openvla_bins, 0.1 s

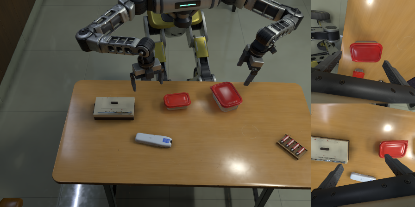R -34 -82 1461, 3 64 76, 94 -27 19, 110. L 386 -134 1491, -23 63 74, 8 77 -63, 110. Base. Camera 1755, -1 -64 -77

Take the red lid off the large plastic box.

128 128 128 128 128 128 255 120 135 133 128 153 153 255 128 128 128
